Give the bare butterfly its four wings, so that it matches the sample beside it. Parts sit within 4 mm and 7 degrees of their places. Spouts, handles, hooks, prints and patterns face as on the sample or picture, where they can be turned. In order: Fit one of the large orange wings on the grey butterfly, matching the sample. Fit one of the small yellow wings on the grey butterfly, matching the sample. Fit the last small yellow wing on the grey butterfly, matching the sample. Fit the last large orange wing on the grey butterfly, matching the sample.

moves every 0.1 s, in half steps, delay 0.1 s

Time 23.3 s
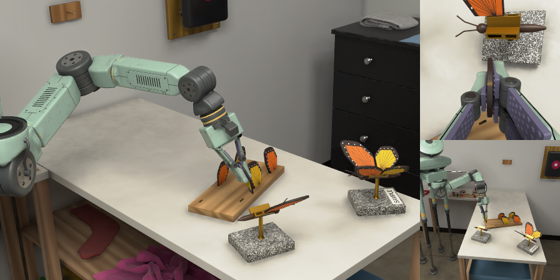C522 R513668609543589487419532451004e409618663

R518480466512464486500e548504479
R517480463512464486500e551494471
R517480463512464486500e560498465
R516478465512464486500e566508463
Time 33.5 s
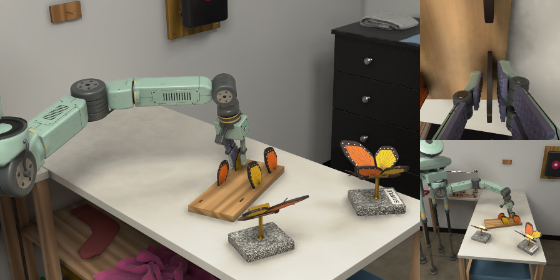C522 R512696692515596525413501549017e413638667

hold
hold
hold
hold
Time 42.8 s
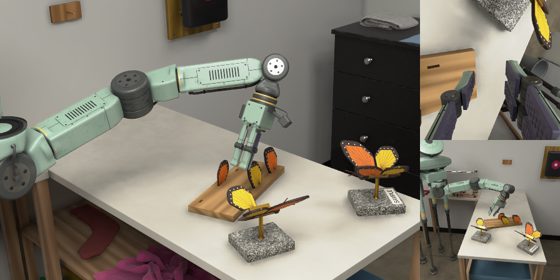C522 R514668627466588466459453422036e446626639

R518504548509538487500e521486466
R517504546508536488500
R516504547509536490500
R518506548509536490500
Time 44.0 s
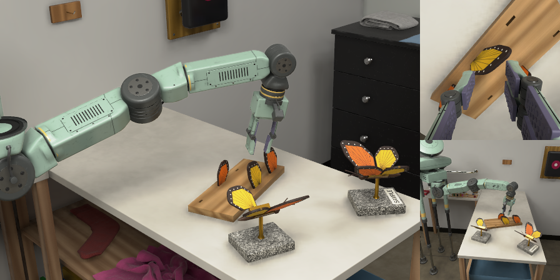C522 R526671659479598508404481479036e453625628

R518504548508536488500
R519504547508536488500
R519504547508538488500
R519504544508536488500
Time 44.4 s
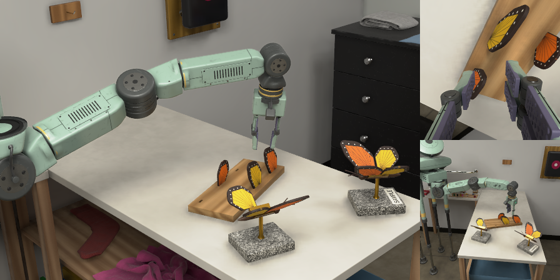C522 R530672669491598518401490506036e450623633

R518504548508536488500
R519504547508536488500
R519504544508536488500
R516504540507532490500
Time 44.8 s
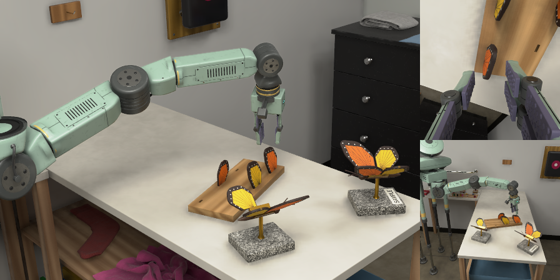C522 R534673679505597524405497532036e445622638

R512502532506524492500
R510502521503516495500
R505500513502510497500
hold
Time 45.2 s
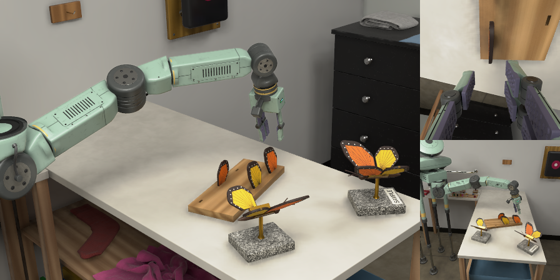C522 R537674685513596525412500547036e442623642

hold
hold
hold
R500516500500502500492
R498532499500502500481
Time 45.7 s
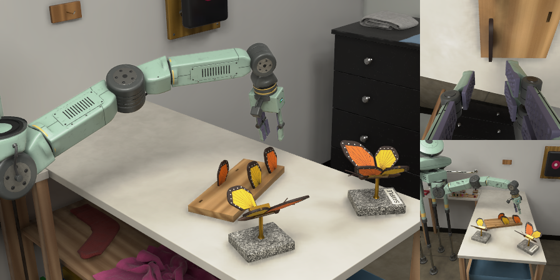C522 R537674685514596526412500548036e442623642

R498554499
R500566500e492514512
R500570500
R500564500
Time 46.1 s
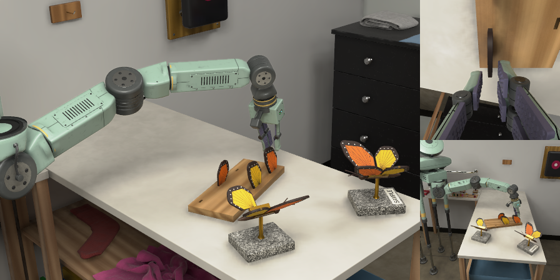C522 R536684685514596526413500549017e441625645

R498552499
R500536500
R500518500
hold
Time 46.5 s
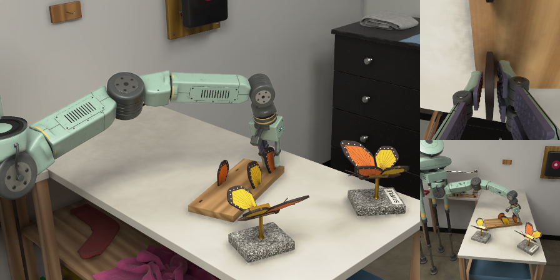C522 R536695685514596526413500549017e440629647

R500498500
R500498500498500499483
hold
R500500500500500500500
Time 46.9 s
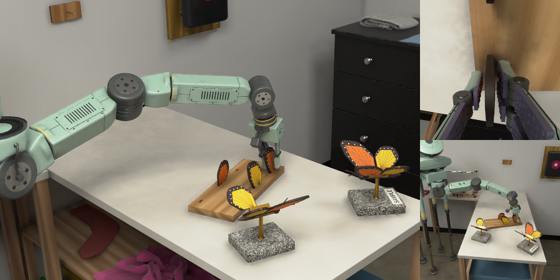C522 R536696685515596525413501549016e440630647

hold
hold
hold
hold
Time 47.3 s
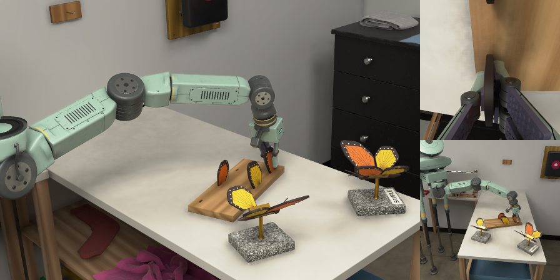C522 R536696685515596525413501549004e440630647

hold
R500484500
R499466497500498500500
R495448487502490501500
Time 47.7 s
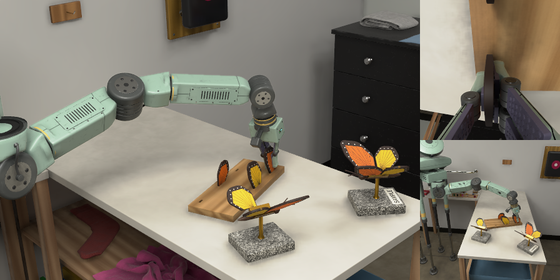C522 R536695685515596525413501549004e440629647

R489440473501482503500
R484440460499472504500
R480444448501466506500
R478448439501462506500
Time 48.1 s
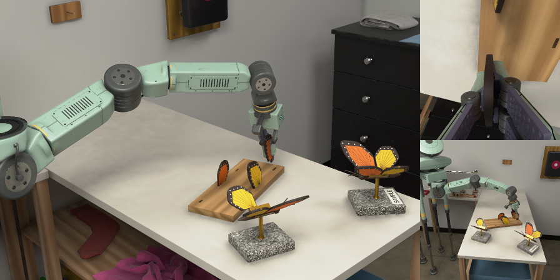C522 R534683680510596527407499537004e440622644

R478452437500460507500e510478478
R480460433499460509500e515488474
R481470432499462509500
R480474426499462509500
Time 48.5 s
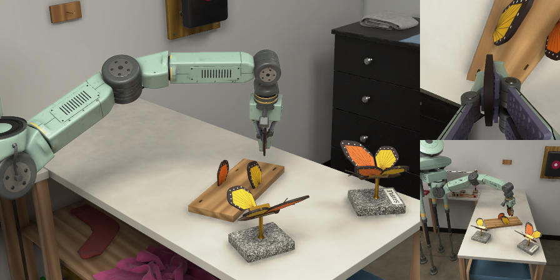C522 R530673667498596529401495510004e441616640

R480478422499462509500
R480484419498462511500
R482488420496462509500
R482490420496462509500
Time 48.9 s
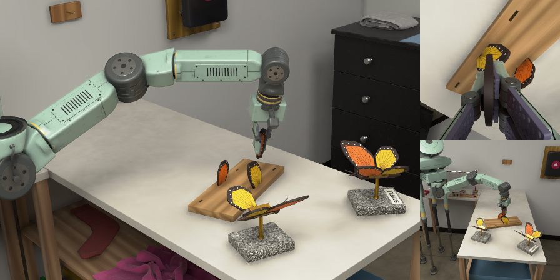C522 R525668650484595526402489481004e445613633

R483488421496462509500
R484490427494462508500
R486492435493462507500
R489494452490464508500
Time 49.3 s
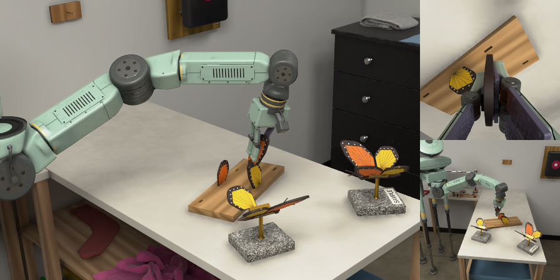C522 R522665634472595517412482455004e449613628

R491494463487464508500
R495498475486464507500
R498500484484466506500
R498500492484466506500e508514496
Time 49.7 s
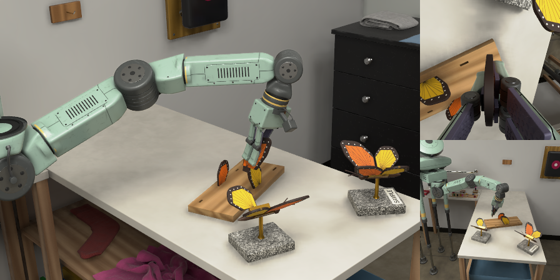C522 R520664625464593500428473436004e451616625

R498500496484466506500
R499498497482464505500e502506501
R501500498481464504500
R501500498482466505500
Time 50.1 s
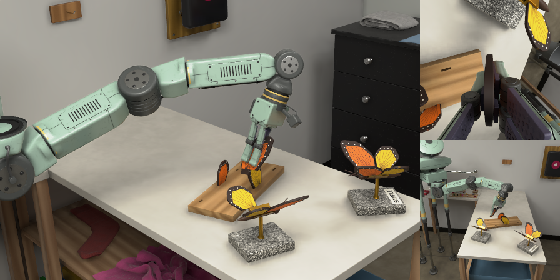C522 R519664624463591482445463425004e453619625

R499500497482466505500
R499500497482466505500
R499500497482466505500e480502530
R501500498482466505500
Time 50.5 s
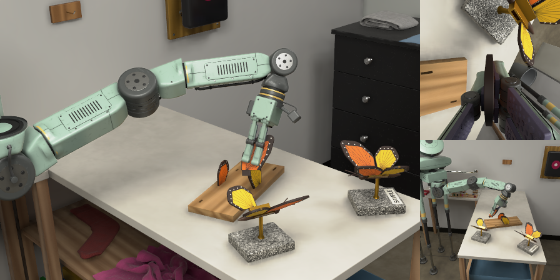C522 R519664623467586461468451419004e451622630

R502498497483466503500
R502498497483466503500
R499498497482466505500
R499498497482466505500
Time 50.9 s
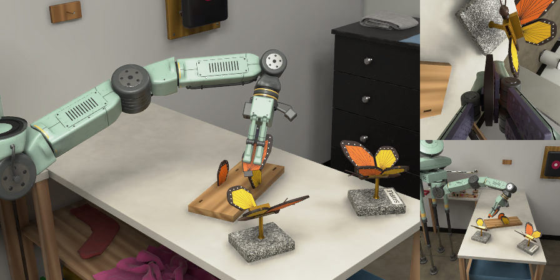C522 R520664622478578441493439421004e445621638

R501500498482466505500
R502500497481464504500
R504506491483466503500
R508524470486472503500
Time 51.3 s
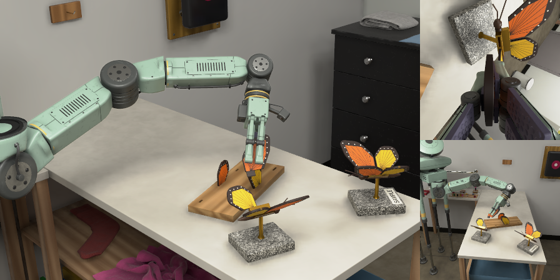C522 R520664622492568428515429431004e436621647

R516542448489480502500
R515546445493488503500e496508507
R513538456e504506498
R507526471e507506497
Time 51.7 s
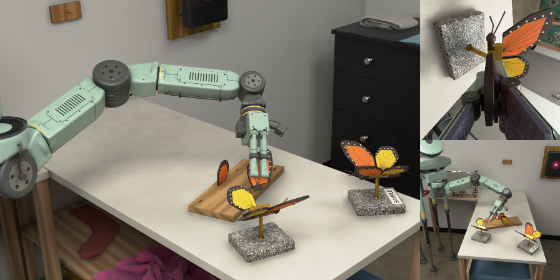C522 R522671613502562422527424441004e432622652

R504514483e504502498
R502506494
hold
hold
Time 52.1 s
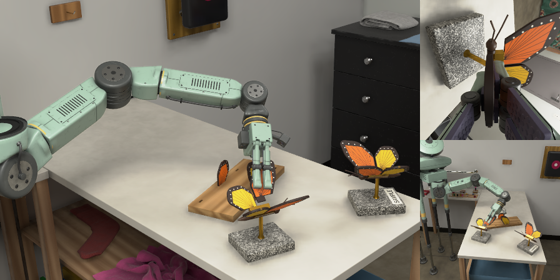C522 R524675608503562422527424441004e433623651

hold
R501502496
R502506489
R503508488
R504508491
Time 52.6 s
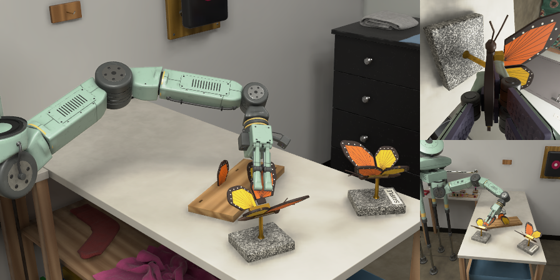C522 R524676607503562422527424441004e433623651

hold
R501502498
hold
hold
R503504495
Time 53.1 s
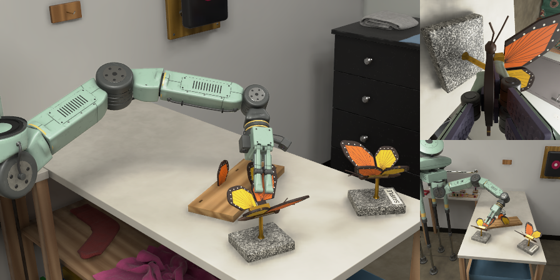C522 R524677606503562422527424441004e433624651

R504508491
R505510489
R505510489
hold
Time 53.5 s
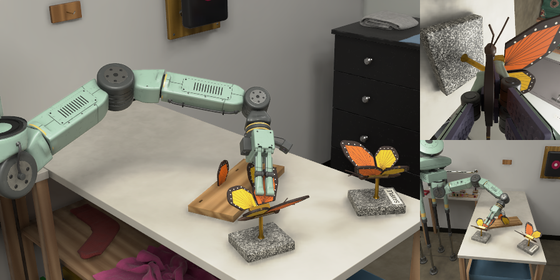C522 R525678604502562422527424441004e434624651

hold
hold
R501502498501500498510
hold
hold
